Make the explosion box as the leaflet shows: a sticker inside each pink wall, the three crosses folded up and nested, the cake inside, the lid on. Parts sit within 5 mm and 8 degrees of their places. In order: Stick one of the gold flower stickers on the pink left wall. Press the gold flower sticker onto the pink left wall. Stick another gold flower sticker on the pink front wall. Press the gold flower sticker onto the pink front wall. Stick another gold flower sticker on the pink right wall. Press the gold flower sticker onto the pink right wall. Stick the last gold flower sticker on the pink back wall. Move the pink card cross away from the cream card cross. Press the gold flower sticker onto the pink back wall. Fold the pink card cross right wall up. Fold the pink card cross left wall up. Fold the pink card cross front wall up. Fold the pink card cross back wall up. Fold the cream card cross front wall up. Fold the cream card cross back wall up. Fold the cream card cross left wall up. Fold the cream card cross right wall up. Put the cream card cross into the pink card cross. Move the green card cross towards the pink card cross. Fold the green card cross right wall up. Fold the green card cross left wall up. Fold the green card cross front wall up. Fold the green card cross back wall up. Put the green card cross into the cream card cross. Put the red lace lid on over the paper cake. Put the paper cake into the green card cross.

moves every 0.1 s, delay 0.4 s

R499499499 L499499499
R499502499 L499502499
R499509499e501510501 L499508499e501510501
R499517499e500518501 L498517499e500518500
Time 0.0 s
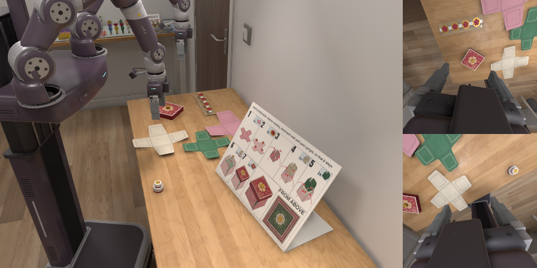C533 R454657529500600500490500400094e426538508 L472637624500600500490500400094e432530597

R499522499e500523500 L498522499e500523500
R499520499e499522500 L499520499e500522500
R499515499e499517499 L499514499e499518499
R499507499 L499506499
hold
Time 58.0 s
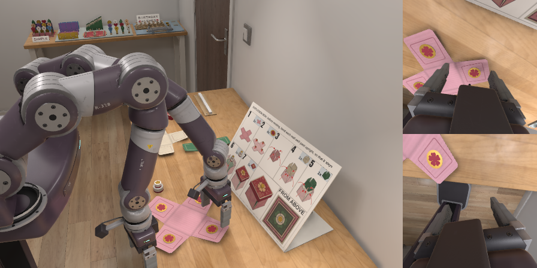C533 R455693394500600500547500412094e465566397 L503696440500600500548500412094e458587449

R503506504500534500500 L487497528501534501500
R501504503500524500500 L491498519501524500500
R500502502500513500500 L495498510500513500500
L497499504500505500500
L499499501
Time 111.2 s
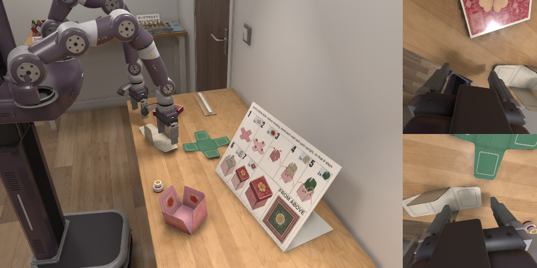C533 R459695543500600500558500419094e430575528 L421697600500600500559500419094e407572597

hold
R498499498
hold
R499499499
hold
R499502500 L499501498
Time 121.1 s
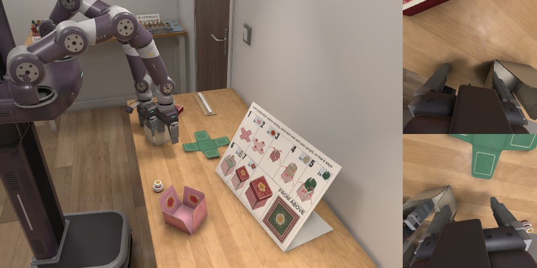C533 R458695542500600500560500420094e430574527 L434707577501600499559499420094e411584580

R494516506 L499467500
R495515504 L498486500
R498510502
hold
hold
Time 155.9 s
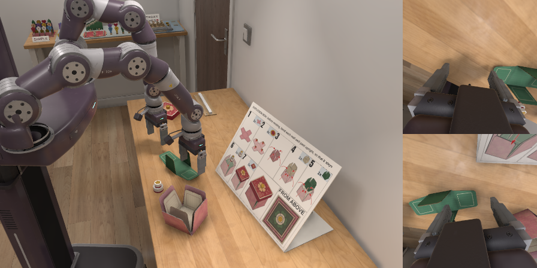C533 R485696496500600500563500423094e445585473 L447697546500600500563500422094e435571543

R495530496e505507503 L490523489e498523492
R495533496e506513503 L492524489501499500500e499524492
R498525498e504512502 L499517494e500518495
R499516500 L501509497e501510497
R499508500 L500503497
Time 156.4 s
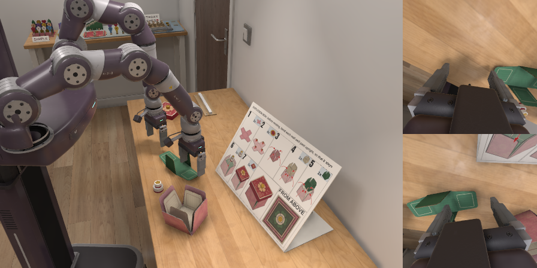C533 R484700495500600500563500423094e446586473 L446701545499600500563500423094e435573542

R499504499 L501500496
Re496509498 L503500495
Re495509499 L504498495
Re495509499 L503494495
Re495509500 L504488495
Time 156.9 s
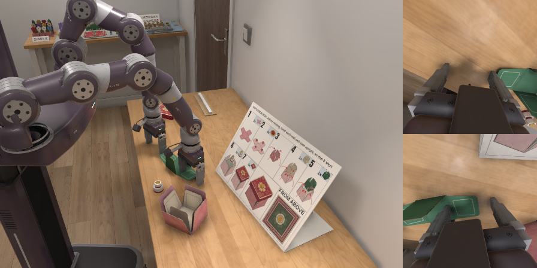C533 R484708495500600501563501423093e449593475 L445707542500600501564501423094e434581539

Re495508499 L505484494e505484497
Re492511497 L508481490e505481494
L511480487e500483490
L514481483
L516485480
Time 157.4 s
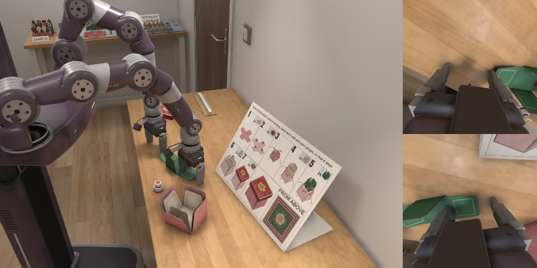C533 R484708495500600501563501423093e449594474 L447704541499600501564501423092e434579538

L518491478
L518496477
L516505479
L513512482
L509515487
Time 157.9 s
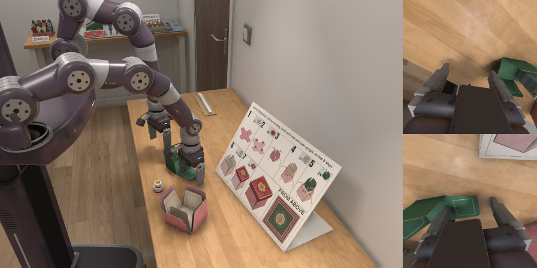C533 R484708495500600501563501423093e447595473 L453695533500600501564501423094e434571532

R499501499 L507514491
R500491497 L505513493
R502479494 L504512494
R510474485 L502512495
R518479476499500500500 L501512496
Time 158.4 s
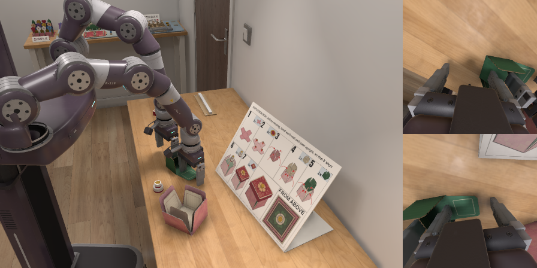C533 R484708495500600501563501423093e447595473 L460700524499600501564501423094e438576525

R520488474
R517495477 L499504499
R518498476
R521499475
R514500482
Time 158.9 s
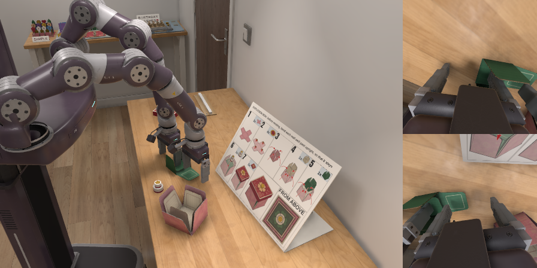C533 R489699488500600500563500423094e448588470 L462706522500600500564500423093e440582523

R505499492 L499502500501500501500
hold
hold
hold
hold
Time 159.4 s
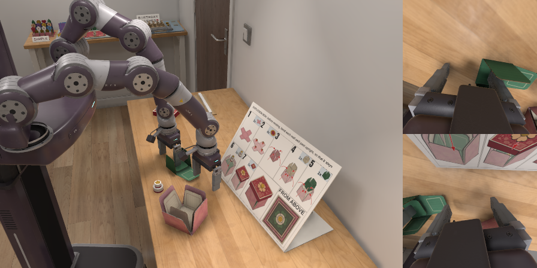C533 R498699478500600500563500423094e452591462 L462706522501600499564499423093e440583524

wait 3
L495485504
L492469509
L489468513
L486478514
L489478511
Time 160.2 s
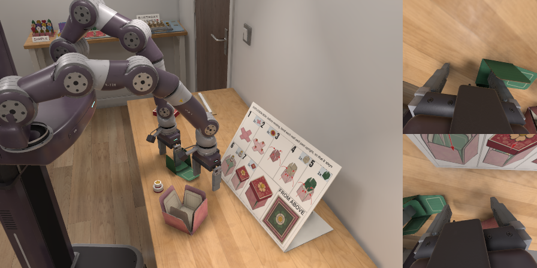C533 R498699478500600500563500423094e452590462 L462706522501600499564499423093e440583524

L495474505
L504480495
L509491487
L507497488
hold
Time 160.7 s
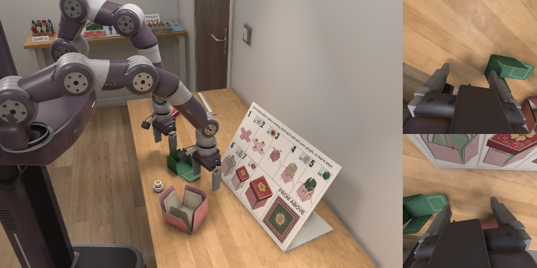C533 R497699478500600500563500423094e452590462 L458693527500600500564500423094e435570528

L500499499
hold
R499500500 L499502500
R502505499 L501515498
R504511499 L501529496
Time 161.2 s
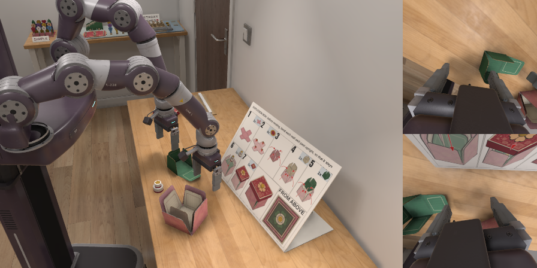C533 R498699478500600500563500423094e452590462 L460688524500600501564501423094e434566525

R503515499 L499537499
R500516500 L496537503
R497515501 L495528505
R497512502 L495516503
R497507502 L497508501
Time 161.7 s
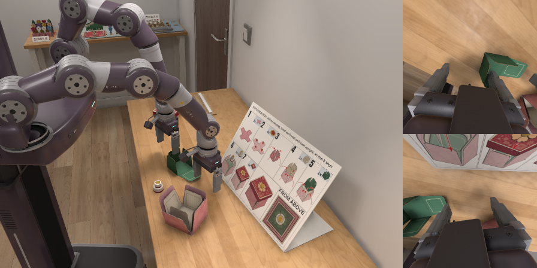C533 R499702478500600500563500423094e453595461 L461696523499600500564501423094e438575525

R498502501 L498505500500500499500
R497500503501499500500 L499504500
R496500505
R496497504500500500500
R496494503
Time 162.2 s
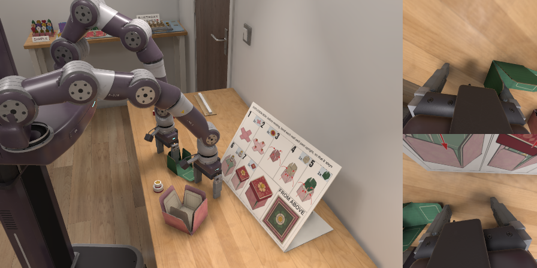C533 R498708478500600500563500423094e452600462 L460707525500600500564500423093e440583525

R495489504
R494485506
R491482509
R488480512
R485482516
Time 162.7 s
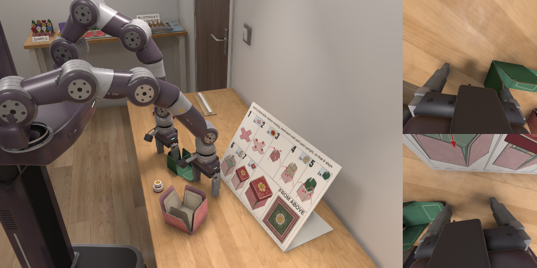C533 R497707480500600500564500423092e452599463 L460707525501600499564499423093e440583526

R483486519
R481491521
R481495522
R482505520
R485513517
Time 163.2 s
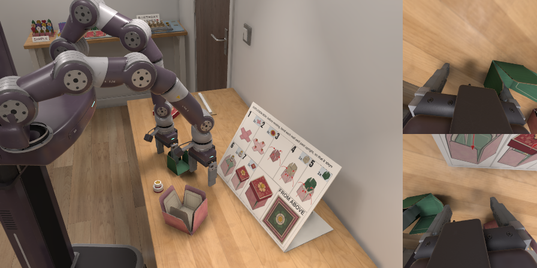C533 R493698484500600500564500423093e450588466 L460707525501600500564499423093e440583526

R489516512
R492515508 L499499500
R494513506 L499481500
R495512505 L499462500
R495512504 L499467500
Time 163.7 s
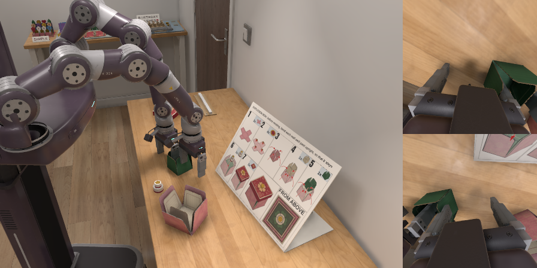C533 R484698495500600500564500423094e446587473 L460707525501600499564499423093e440583526

R495513502
R498508501
L500499499
hold
hold
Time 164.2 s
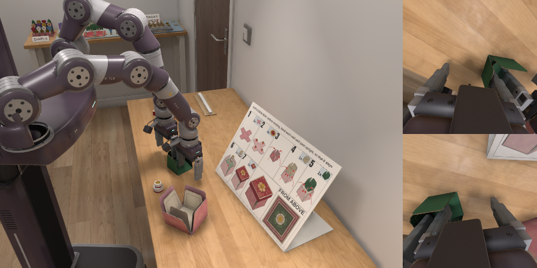C533 R481706498499600500564501423094e445593476 L460697525501600500564500423094e437573526

hold
hold
hold
hold
hold
hold
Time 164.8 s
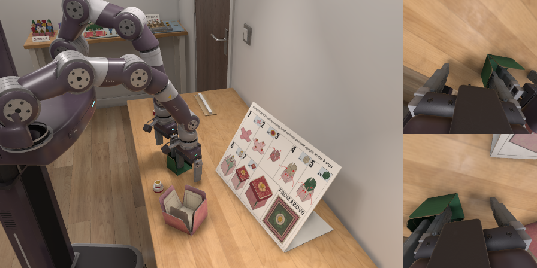C533 R481707499499600501564501423094e445594476 L459696525500600500564500423094e437573526

hold
R501493497 L500486500
R504484494 L500472500
R510473486 L500465500
R514467479 L498467499
R516463478 L499479499
R515463480 L499492499
R511467485
R507475491
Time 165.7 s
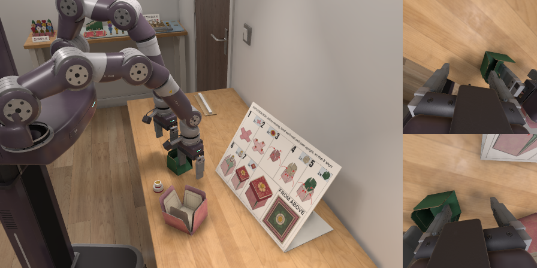C533 R484700495500600500564501423094e446589474 L460686525501600500564500423094e434565526

R502486495
R500494498
hold
hold
R498496490 L506499491500500500460
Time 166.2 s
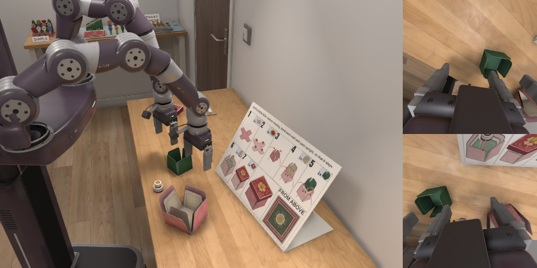C533 R491684488500600501564500423094e447576467 L460683525500600500564500423094e432561526

R498492479 L513500482500500500460
R498486465 L516500478500500500460
R497484456 L514500480500500500473
R497485460 L509499487
R497489472 L503499494
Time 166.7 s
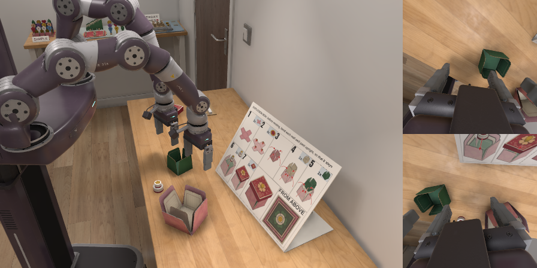C533 R490683485500600500564500423094e447575466 L461683523500600500564500423076e432561526

R497494486
R499497495
hold
hold
hold
